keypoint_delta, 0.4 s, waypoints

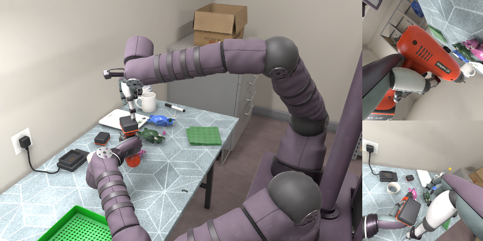R -166 485 922, 0 100 0, -39 0 92, 67, tips 15 -15 139, 15 99 141, 6 35 80, -9 32 71, -22 32 63. L -192 619 998, -24 -17 96, -96 -13 -26, 0, tips 54 -51 126, 18 -24 103, 5 -26 73, -8 -23 67, -19 -21 73. Camera 1505, 1 50 87, 100 -2 0

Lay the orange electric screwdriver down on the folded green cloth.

R500540500502500496498500504t500500500i500500500m500500500r500500500l500500500 L501499501498499499498499499t514497493i500500500m499495499r499495498l500501492
